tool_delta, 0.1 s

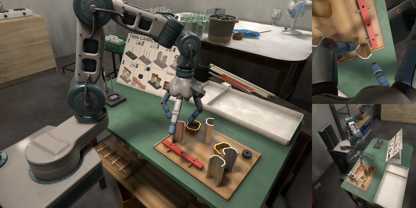R 90 462 612, -3 99 -10, -95 0 32, 57, tips 0 -38 157, 125 0 138, 0 38 157, -124 0 138. Base. Camera 602, 0 55 83, 100 0 0

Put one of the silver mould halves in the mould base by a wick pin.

R499500506500500500499t500500501i500500500m500500500r500500500 B500500500
